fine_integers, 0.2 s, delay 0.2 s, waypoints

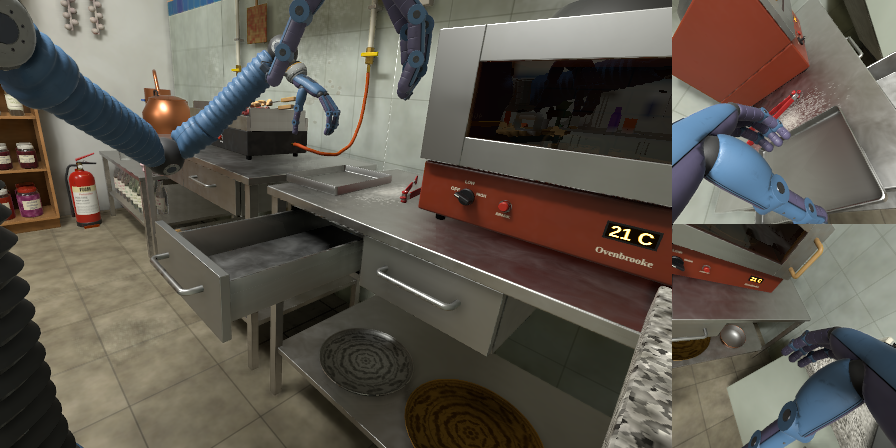R 694 126 997, 0 0 -100, 100 0 0, 116, tips 15 -27 139, 23 111 142, 6 111 142, -11 111 137. L 493 745 892, 6 -3 -100, -98 21 -7, 90, tips 15 12 143, 23 -93 142, 6 -93 142, -10 -94 137. Camera 774 -248 977, -18 92 -34, 97 21 7
69365,12584,99664,22212,22215,-44,11620,1502,-2702,13872,2305,11069,14224,606,11094,14215,-1056,11149,13747,49273,74460,89188,-19568,24156,-925,9022,1528,1208,14336,2297,-9301,14213,588,-9326,14205,-1044,-9376,13738

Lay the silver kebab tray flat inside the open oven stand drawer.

69328,12571,99652,22212,22218,-24,11620,1502,-2701,13873,2305,11069,14224,607,11094,14215,-1056,11148,13747,49639,80885,82323,-16405,25934,-1772,6260,1541,18,14218,2296,-7498,14215,585,-7574,14209,-1042,-7574,13740
